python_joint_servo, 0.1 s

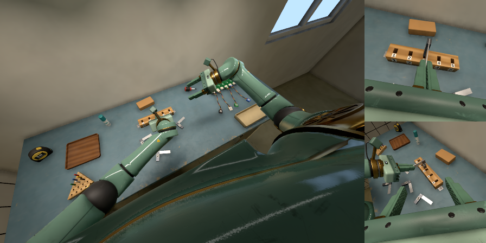R joints 19 47 -10 93 -107 82 -85, 487 -283 225, 35 76 -55, 91 -41 1, 80. L joints 35 -8 -70 69 -2 -83 -81, 502 -92 101, 81 -1 -58, -3 -100 -2, 1. Torso joints 431. Camera 99 -33 655, 48 -25 -84, -47 -88 0
right.servo_j([0.334, 0.812, -0.179, 1.619, -1.870, 1.427, -1.486])
right.gripper.move(0.080)
left.servo_j([0.609, -0.144, -1.225, 1.203, -0.032, -1.447, -1.405])
left.gripper.move(0.001)
torso.move(0.431)

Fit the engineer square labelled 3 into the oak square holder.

right.servo_j([0.333, 0.812, -0.178, 1.619, -1.869, 1.427, -1.487])
left.servo_j([0.607, -0.164, -1.224, 1.158, -0.057, -1.436, -1.368])
left.gripper.move(0.000)
